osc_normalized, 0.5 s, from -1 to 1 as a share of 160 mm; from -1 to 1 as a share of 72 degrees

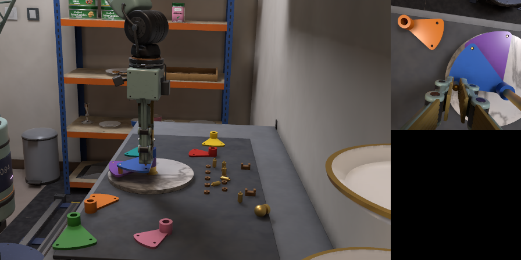R 686 -305 897, -1 0 -100, 1 100 0, 11. Base. Camera 853 -1413 1293, -3 96 -28, 100 4 3

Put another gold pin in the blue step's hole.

[-0.001, -0.001, -0.082, 0.000, 0.000, 0.000, 1.00, 0.000, 0.000, 0.000]
